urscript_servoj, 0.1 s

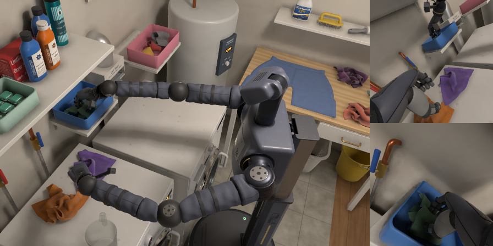R joints 84 8 -59 27 31 -55 38, 849 -221 1094, 23 -7 -97, 93 -27 24, 28, tips 15 26 124, 21 68 125, 4 68 125, -12 68 122, -28 70 109. L joints 78 25 -71 45 111 -51 -45, 746 133 1033, 11 -27 -96, -61 74 -28, 44, tips 15 -17 124, 21 -76 126, 4 -76 126, -13 -76 122, -28 -78 110. Torso joints 745. Base. Camera 334 937 2224, 1 -70 -71, -100 -8 6
servoj([1.4734, 0.1430, -1.0224, 0.4657, 0.5342, -0.9615, 0.6695]) # right
rq_move(181) # right
set_thumb([0.015, 0.026, 0.124]) # right
set_index([0.021, 0.068, 0.125]) # right
set_middle([0.004, 0.068, 0.125]) # right
set_ring([-0.012, 0.068, 0.122]) # right
set_little([-0.028, 0.070, 0.109]) # right
servoj([1.3590, 0.4403, -1.2461, 0.7894, 1.9372, -0.8981, -0.7793]) # left
rq_move(139) # left
set_thumb([0.015, -0.017, 0.124]) # left
set_index([0.021, -0.076, 0.126]) # left
set_middle([0.004, -0.076, 0.126]) # left
set_ring([-0.013, -0.076, 0.122]) # left
set_little([-0.028, -0.078, 0.110]) # left
set_torso([0.745])
set_base([0.000, 0.000, 0.0000])

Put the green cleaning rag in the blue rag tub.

servoj([1.4634, 0.1900, -1.0289, 0.5814, 0.5031, -0.9987, 0.7174]) # right
rq_move(163) # right
set_thumb([0.015, 0.022, 0.124]) # right
set_index([0.021, 0.071, 0.125]) # right
set_middle([0.004, 0.072, 0.125]) # right
set_ring([-0.012, 0.072, 0.122]) # right
set_little([-0.027, 0.074, 0.109]) # right
servoj([1.3592, 0.4410, -1.2468, 0.7919, 1.9364, -0.8972, -0.7773]) # left
set_middle([0.004, -0.077, 0.126]) # left
